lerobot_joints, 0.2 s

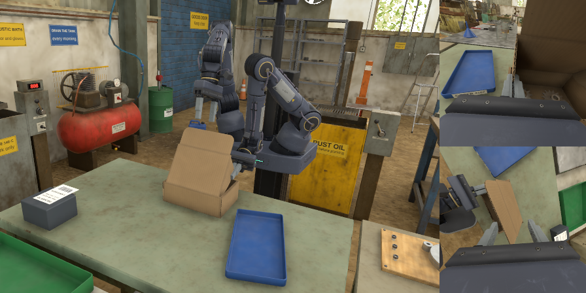R joints -54 26 -31 91 -8 55 -56, 490 -31 318, 32 12 -94, 94 -13 30, 66. L joints -40 63 -13 131 42 -80 -1, 478 85 120, 95 13 -27, 14 -99 1, 2. Torso joints 580. Base. Camera 1407 586 612, -81 -48 -34, -53 85 6
{"right_j1.pos": -54.1, "right_j2.pos": 25.9, "right_j3.pos": -30.8, "right_j4.pos": 90.7, "right_j5.pos": -7.8, "right_j6.pos": 55.4, "right_j7.pos": -55.8, "right_grip.pos": 60, "left_j1.pos": -40.4, "left_j2.pos": 63.2, "left_j3.pos": -13.2, "left_j4.pos": 131.2, "left_j5.pos": 42.2, "left_j6.pos": -79.6, "left_j7.pos": -1.4, "left_grip.pos": 2, "t1.pos": 580.0, "forward.pos": 0.0, "left.pos": 0.0, "turn_left.pos": 0.0}

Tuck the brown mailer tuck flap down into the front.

{"right_j1.pos": -49.9, "right_j2.pos": 33.1, "right_j3.pos": -27.9, "right_j4.pos": 83.9, "right_j5.pos": -7.3, "right_j6.pos": 58.7, "right_j7.pos": -63.6, "right_grip.pos": 60, "left_j1.pos": -40.4, "left_j2.pos": 63.1, "left_j3.pos": -13.2, "left_j4.pos": 131.2, "left_j5.pos": 42.1, "left_j6.pos": -79.4, "left_j7.pos": -1.4, "left_grip.pos": 0, "t1.pos": 579.9, "forward.pos": 0.1, "left.pos": 0.2, "turn_left.pos": 0.0}
